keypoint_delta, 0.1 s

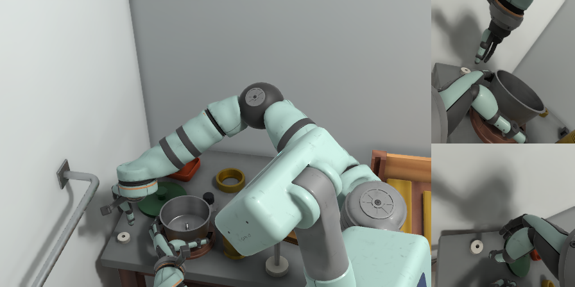R -256 1009 1036, 0 100 0, -46 0 89, 38, tips 13 14 105, 17 65 105, 3 64 105. L -124 1024 999, 57 17 81, 82 0 -57, 81, tips 13 25 95, 18 -103 95, 3 -104 96. Base. Camera 1072, -3 62 79, 100 5 0

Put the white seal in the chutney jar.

R492501482496500503502500496t500500500i500500500m500500500 L500500500t500500500i500499500m500500500 B500500500
